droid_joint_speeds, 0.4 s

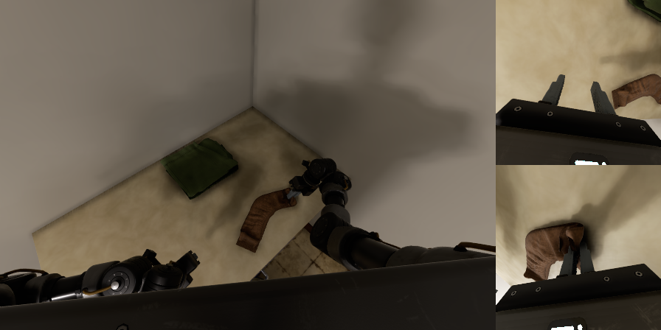R joints 24 -5 38 57 -49 -90 9, 504 -231 820, -6 42 -91, 13 -90 -42, 8. L joints 18 41 -83 130 -25 -89 145, 255 178 911, 38 0 -93, 53 -82 22, 51. Torso joints 944. Base. Head -5 55. Camera 122 -6 1629, 57 -5 -82, -9 -100 0

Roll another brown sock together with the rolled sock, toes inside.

[-0.04, -0.02, -0.09, 0.12, 0.01, -0.02, 0.06, 0.94, 0.00, 0.00, 0.00, 0.00, 0.00, 0.00, 0.01, 0.54, 0.000, 0.000, 0.000, 0.000, 0.00, 0.00]
